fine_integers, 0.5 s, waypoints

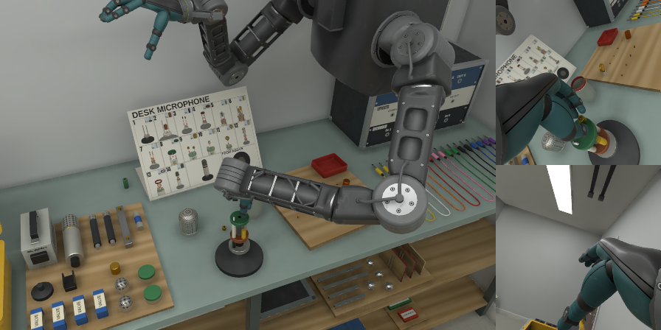R 583 -62 629, 76 30 -57, 61 -7 79, 96, tips 15 -12 123, 21 106 124, 4 106 125, -13 107 122. L 379 112 187, 1 -1 -100, 54 84 0, 17, tips 15 -31 124, 24 -63 125, 7 -63 125, -10 -40 66. Base. Camera 734 885 1009, -33 -71 -62, -91 41 2
58262,-6228,62921,16750,18207,11682,9600,1496,-1205,12306,2111,10567,12423,396,10634,12532,-1254,10670,12162,37851,11247,18685,8780,30057,-54,1746,1483,-3051,12448,2372,-6311,12508,663,-6284,12527,-996,-4007,6552,0,0,0

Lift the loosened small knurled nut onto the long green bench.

58254,-6260,62888,16746,18218,11688,9600,1492,-1200,12307,2112,10562,12425,393,10631,12533,-1256,10666,12164,37801,11120,18700,21625,22746,-63,1734,1483,-3062,12448,2370,-6305,12509,664,-6278,12529,-994,-4007,6563,-47,5,1
